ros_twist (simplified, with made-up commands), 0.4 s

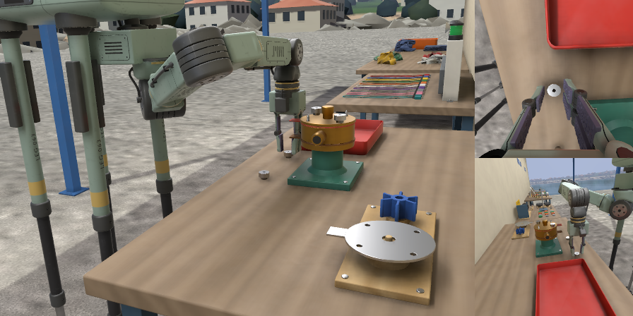R 527 133 34, 0 0 -100, 100 -7 0, 34. Base. Camera 900 -967 350, -41 86 -29, 91 42 -5

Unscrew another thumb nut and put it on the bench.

twist: {linear: {x: 0.021, y: -0.017, z: 0.166}, angular: {x: 0.00, y: 0.01, z: -1.34}}
gripper: {position: 0.034}
cmd_vel: {linear: {x: 0.000, y: 0.000}, angular: {z: 0.000}}
